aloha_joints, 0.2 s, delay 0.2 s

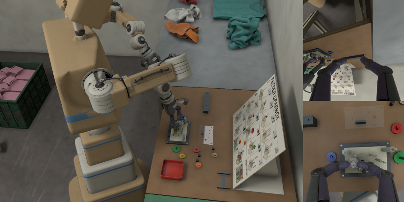R joints 96 -2 -125 104 -68 -17 -40, 365 -134 29, 27 -15 -95, -55 -83 -3, 16, tips 0 -17 130, 0 16 131. L joints 71 43 -87 123 -48 -36 15, 409 113 108, 46 -46 -76, 71 71 0, 35, tips 0 26 146, 0 -25 147. Torso joints 496. Base. Camera -66 -1200 1196, 21 72 -66, 94 -33 -7
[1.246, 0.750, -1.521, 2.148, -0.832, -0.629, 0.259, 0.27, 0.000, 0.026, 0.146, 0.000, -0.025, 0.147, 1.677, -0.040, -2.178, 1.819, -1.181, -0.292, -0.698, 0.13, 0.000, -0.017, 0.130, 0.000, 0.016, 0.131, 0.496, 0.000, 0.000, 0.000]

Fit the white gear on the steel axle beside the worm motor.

[1.246, 0.750, -1.521, 2.148, -0.833, -0.629, 0.259, 0.27, 0.000, 0.026, 0.146, 0.000, -0.025, 0.147, 1.677, -0.040, -2.178, 1.819, -1.181, -0.292, -0.698, 0.19, 0.000, -0.021, 0.130, 0.000, 0.020, 0.131, 0.496, 0.000, 0.000, 0.000]
